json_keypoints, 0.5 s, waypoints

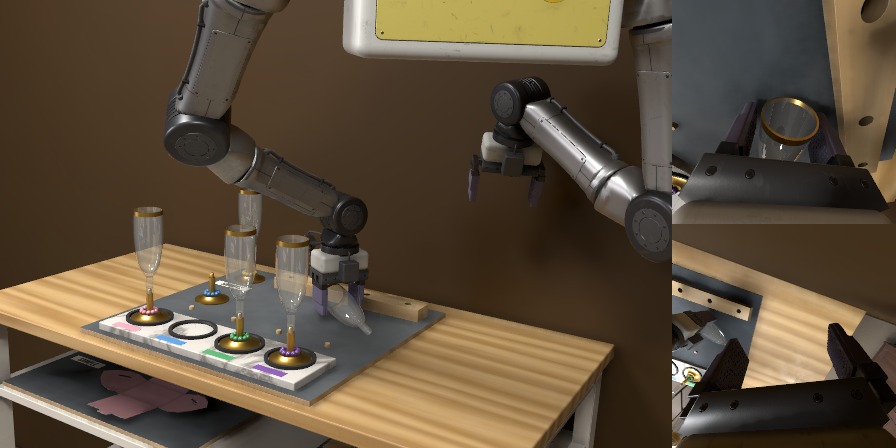R 359 -166 1115, 29 0 -96, -14 -99 -5, 94. L 410 112 891, 0 0 -100, 37 -93 0, 59. Base. Camera -977 247 1379, 97 -9 -23, -8 -100 3
{"right": {"points": [323.7, -166.1, 1229.5, 367.1, -109.4, 1117.4, 351.0, -222.2, 1112.1]}, "left": {"points": [409.5, 111.6, 1011.0, 424.9, 75.1, 891.0, 395.3, 148.8, 891.0]}, "base": [0.0, 0.0, 0.000]}

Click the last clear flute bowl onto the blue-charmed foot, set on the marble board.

{"right": {"points": [323.7, -166.2, 1229.5, 367.1, -109.5, 1117.4, 350.9, -222.2, 1112.1]}, "left": {"points": [409.7, 111.2, 1005.4, 421.1, 83.8, 885.4, 399.5, 139.2, 885.5]}}
